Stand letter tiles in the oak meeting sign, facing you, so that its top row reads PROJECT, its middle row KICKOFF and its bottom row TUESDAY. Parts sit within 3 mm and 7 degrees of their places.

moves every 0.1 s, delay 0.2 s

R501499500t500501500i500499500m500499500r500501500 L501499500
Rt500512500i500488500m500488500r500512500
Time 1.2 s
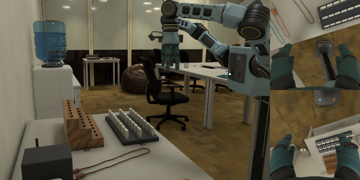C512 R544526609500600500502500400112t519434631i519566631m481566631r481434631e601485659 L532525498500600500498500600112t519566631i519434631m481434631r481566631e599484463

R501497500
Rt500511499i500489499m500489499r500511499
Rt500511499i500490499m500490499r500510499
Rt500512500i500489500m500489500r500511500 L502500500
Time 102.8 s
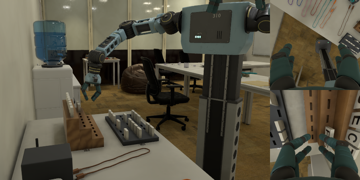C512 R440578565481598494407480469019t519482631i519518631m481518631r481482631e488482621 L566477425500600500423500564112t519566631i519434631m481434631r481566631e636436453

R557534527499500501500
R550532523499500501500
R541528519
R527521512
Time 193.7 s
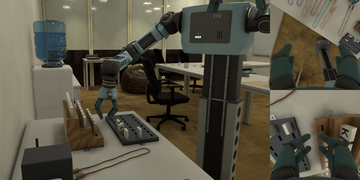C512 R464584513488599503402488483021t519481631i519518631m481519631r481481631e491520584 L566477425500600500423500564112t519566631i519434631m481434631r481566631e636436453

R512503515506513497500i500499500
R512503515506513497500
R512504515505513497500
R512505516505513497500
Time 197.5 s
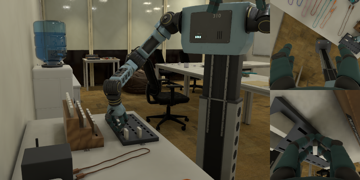C512 R477604530511596526408500539000t519494630i519506630m481512631r481489631e498528583 L566477425500600500423500564112t519566631i519434631m481434631r481566631e636436453

R502478501496499500500t500499500i500499499m500495498r500505498e493492512
R503480501492498500500
R504482501487495500500
R506484502482493500500
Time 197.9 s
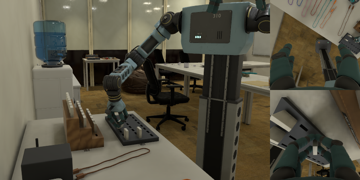C512 R477598529510597524408500538000t519493630i519506630m481512631r481488631e496526588 L566477425500600500423500564112t519566631i519434631m481434631r481566631e636436453

R508486502479492500500
R509487502477492500500t500502499
R511489501476492501500i500497499
R511491501476491501500
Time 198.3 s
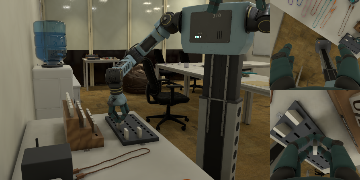C512 R478593529509599506405507531000t519493630i519506630m481512631r481488631e496522600 L566477425500600500423500564112t519566631i519434631m481434631r481566631e636436453

R513492501476491500500
R513494501476491500500
R514495501476492500500
R514496502476492501500
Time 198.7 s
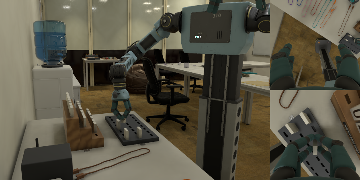C512 R483590529509597477402513517000t519493630i519506630m481512631r481488631e497517613 L566477425500600500423500564112t519566631i519434631m481434631r481566631e636436453

R514498502476492501500
R515499502476491501500
R515501502476491501500
R514501502476491501500
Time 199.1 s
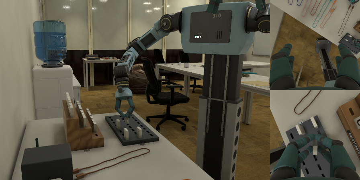C512 R487589529511589456401515506000t519493630i519506630m481512631r481488631e499511622 L566477425500600500423500564112t519566631i519434631m481434631r481566631e636436453

R513503503477492501500
R512504503477492501500
R511505503477492501500
R511506503476492501500
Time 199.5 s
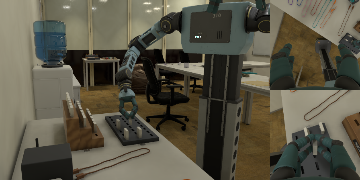C512 R491590529517575436401514492000t519493630i519506630m481512631r481488631e503510627 L566477425500600500423500564112t519566631i519434631m481434631r481566631e636436453

R510506503475492501500
R510507503475492501500
R509507503475492502500
R507508503476492502500
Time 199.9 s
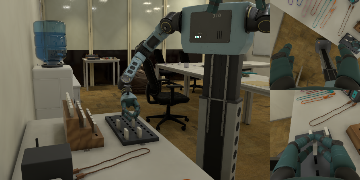C512 R494592529523556420403510479000t519493630i519506630m481512631r481488631e517521628 L566477425500600500423500564112t519566631i519434631m481434631r481566631e636436453

R506508502479493502500
R504509502484494501500
R504509501490496500500
R502509501
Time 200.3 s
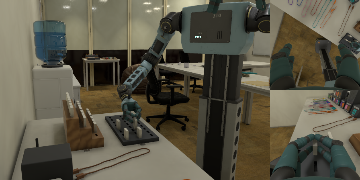C512 R497594530529535411405502470000t519493630i519506630m481512631r481488631e525531622 L566477425500600500423500564112t519566631i519434631m481434631r481566631e636436453

hold
R501504501
hold
hold
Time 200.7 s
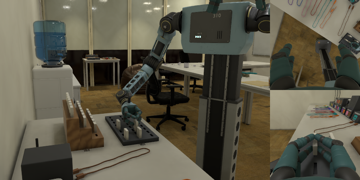C512 R497596530532529410406501467000t519493630i519506630m481512631r481488631e526533618 L566477425500600500423500564112t519566631i519434631m481434631r481566631e636436453

hold
R500501500
R500503499
R501504499
R501505500
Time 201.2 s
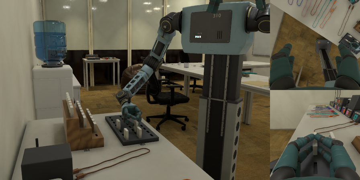C512 R497597530532529410406501467000t519493630i519506630m481512631r481488631e526533618 L566477425500600500423500564112t519566631i519434631m481434631r481566631e636436453

R501506500
R501507500
R501508500
R501508500
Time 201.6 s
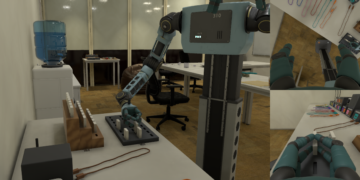C512 R497599530532529410406501467000t519493630i519506630m481512631r481488631e526534616 L566477425500600500423500564112t519566631i519434631m481434631r481566631e636436453

hold
hold
hold
R500500501
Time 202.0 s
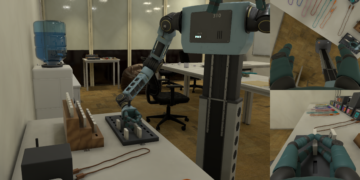C512 R497601530532529410406501467000t519493630i519506630m481512631r481488631e526535615 L566477425500600500423500564112t519566631i519434631m481434631r481566631e636436453

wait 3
Rt500501500i500499499m500495498r500505498
Rt500496501i500504501m500499499r500500499
Rt500491501i500510501m500504500r500496500
Rt500490501i500511501m500505500r500494500
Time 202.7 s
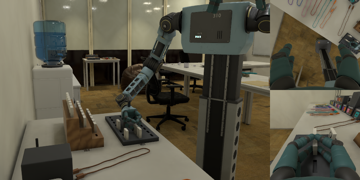C512 R497602530532529410406501467000t519493630i519507630m481513631r481488631e525535615 L566477425500600500423500564112t519566631i519434631m481434631r481566631e636436453

Rm500505500
Rm500503500
hold
hold
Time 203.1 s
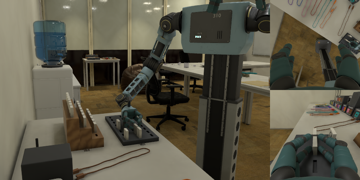C512 R497601530532529410406501467020t519482632i519518631m481518631r481482631e526535615 L566477425500600500423500564112t519566631i519434631m481434631r481566631e636436453

R501494500
R501483501
R501479501502500501500
R501481500505500501500
R501487499509500500500
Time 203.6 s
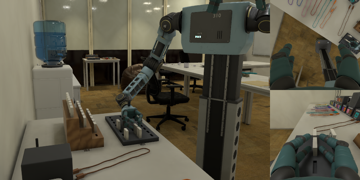C512 R497599530532530410406501467020t519482632i519518631m481518631r481482631e526533618 L566477425500600500423500564112t519566631i519434631m481434631r481566631e636436453

R501491498514499500500
R501493497518499500500e475478516
R501493497520499501500
R501494497521499502500
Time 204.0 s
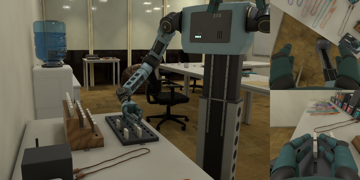C512 R497595529532542415406505467020t519482632i519518631m481518631r481482631e522528623 L566477425500600500423500564112t519566631i519434631m481434631r481566631e636436453

R501494497521498502500
R501494497520498503500
R501494498520498504500
R501495498520498506500
